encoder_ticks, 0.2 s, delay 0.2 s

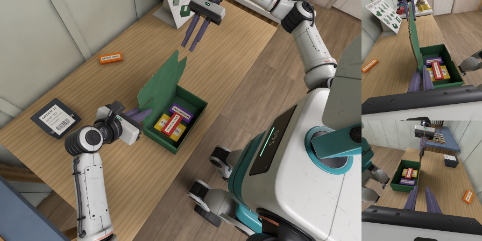R joints 94 54 -85 68 137 -85 -75, 540 -229 224, 0 77 -64, 100 1 0, 25. L joints 82 46 -75 89 123 -66 -54, 514 74 175, 0 -76 -65, -100 0 0, 7. Torso joints 284. Base. Camera 299 260 743, 15 -37 -92, -82 -56 9
3120,2659,1082,2818,3612,1077,1199,25,2977,2575,1192,3058,3444,1296,1432,7,284,0,0,2048

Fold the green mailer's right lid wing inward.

3066,2607,1083,2818,3591,1146,1195,25,2975,2576,1191,3060,3442,1300,1433,5,286,0,0,2048
